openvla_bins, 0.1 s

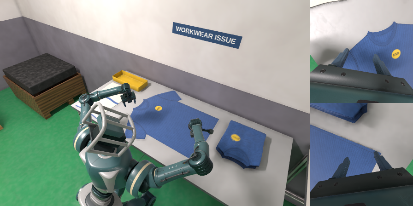R 297 253 1198, 28 62 73, -3 77 -64, 73. L -207 6 1475, 3 55 83, 92 -33 19, 73. Base. Camera 1923, 0 -75 -66

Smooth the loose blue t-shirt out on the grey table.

130 132 134 127 133 141 158 129 132 134 122 120 119 158 128 128 128
